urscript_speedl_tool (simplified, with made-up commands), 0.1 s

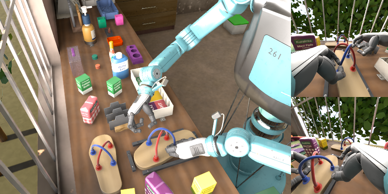R -1 646 491, 33 67 -66, -87 -6 -50, 16, tips 18 25 107, 17 69 108, 6 43 74. L 96 662 443, -39 71 59, 86 4 51, 0, tips 18 -35 107, 19 -56 109, 6 -44 74. Base. Camera 707, 0 69 72, 100 0 0

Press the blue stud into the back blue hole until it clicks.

right: speedl(in_tool([0.000, 0.000, 0.000, 0.00, 0.00, 0.00]), a=5)
right: rq_move(214)
right: set_thumb([0.000, 0.000, 0.000])
right: set_index([0.000, 0.000, 0.000])
right: set_middle([0.000, 0.000, 0.000])
left: speedl(in_tool([-0.018, 0.000, 0.016, 0.00, 0.00, 0.00]), a=5)
left: rq_move(255)
left: set_thumb([0.000, 0.000, 0.000])
left: set_index([0.000, 0.000, 0.000])
left: set_middle([0.000, 0.000, 0.000])
set_base([0.000, 0.000, 0.00])
